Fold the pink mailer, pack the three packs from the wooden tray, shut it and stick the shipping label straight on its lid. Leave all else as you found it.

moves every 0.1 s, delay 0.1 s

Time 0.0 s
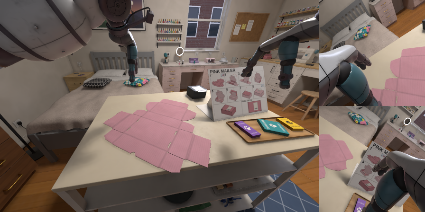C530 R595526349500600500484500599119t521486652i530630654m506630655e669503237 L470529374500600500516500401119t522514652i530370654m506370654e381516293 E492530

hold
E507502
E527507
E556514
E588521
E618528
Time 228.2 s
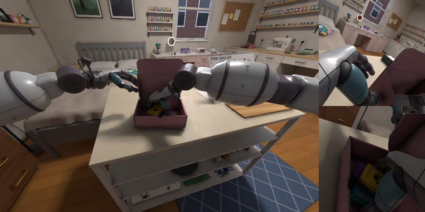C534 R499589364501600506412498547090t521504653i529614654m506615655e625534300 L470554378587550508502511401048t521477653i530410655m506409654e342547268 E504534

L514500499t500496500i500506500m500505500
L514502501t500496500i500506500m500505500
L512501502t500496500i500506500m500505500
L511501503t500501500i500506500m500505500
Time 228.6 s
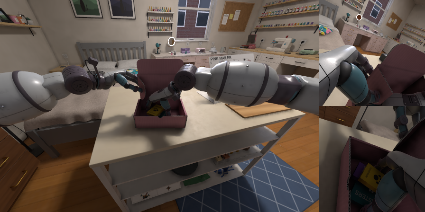C534 R499589364501600506412498547090t521504653i529614654m506615655e625534300 L476554378587550507502511401037t521473653i530417655m506415654e344547272 E504534

L509500504i500506500m500505500
L509500504i500507500m500505500
L507500504i500507500m500505500
L505500504i500507499m500505500
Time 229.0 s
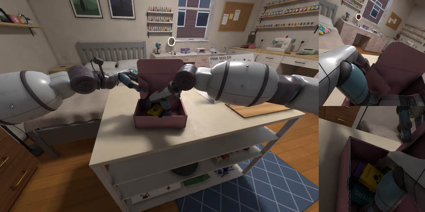C534 R499589364501600506412498547090t521504653i529614654m506615655e625534300 L480554379587550507502511401031t520474653i530425655m506421654e346548275 E504534

Rt500517501 L504500503i500507499m500505500
L504501503i500501500m500505500
L504501502m500505500
L503501502i500499500m500505500
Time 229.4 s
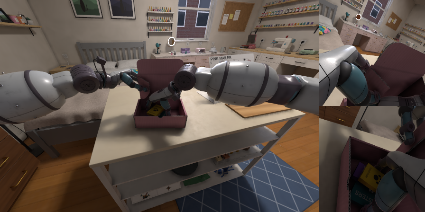C534 R499589364501600506412498547090t521504653i529614654m506615655e625534300 L481554380587550507502511401026t520475653i530430655m506427655e347549277 E504534

L502500501m500505500
Lt501496500i500502500m499500500
Lt502482497i500510497m500503498
L501501500t503469492i499518493m500507496
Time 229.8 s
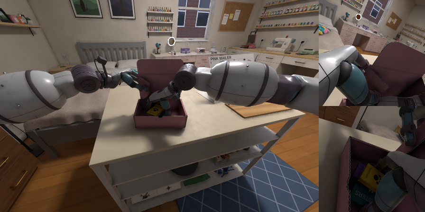C534 R499589364501600506412498547090t521504653i529614654m506615655e625534300 L482554380587550507502511401024t521474653i530430655m506430655e348549278 E504534

Lt504462488i499523489m501512494
Lt503473490i499520490
Lt503474490i500522489m501511495
Lt503473490i501523489
Lm500512495
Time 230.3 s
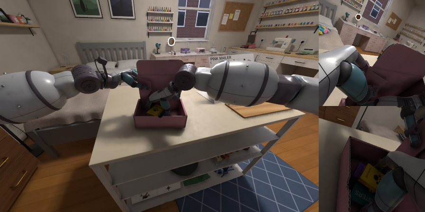C534 R499589364501600506412498547090t521504653i529614654m506615655e625534300 L482554380587550508502511401003t521459651i529436653m506435653e348549278 E504534

Lt503472490i500523489
hold
hold
L500501501
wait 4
L500501500501500500500t501485495i500511495m501506497
L500501499502501500500t501500500i500501500m500501500
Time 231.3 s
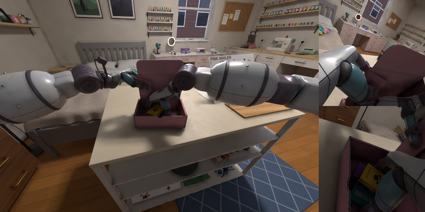C534 R499589364501600506412498547090t521504653i529614654m506615655e625534301 L482554380587549508502511401003t521460652i529437653m504435653e348549278 E504534

L499501499t500501500i500499500m500499500
L499501500499500500500
L498501501498500500500t500500499i500499499m500499499
L497501501497500500500m500499500
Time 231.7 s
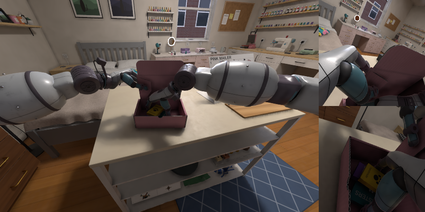C534 R499589364501600506412498547090t521504653i529614654m506615655e625534300 L482554379587549508502513401007t521462652i529435654m504434654e347549277 E504534

L496501501497500500500t500504500i500495500m500495500
L496500501498500500500t500508501i500485501m500488500
L495500500t500512501i500478500m501483499
L495501499t500515501i500479500m502481500
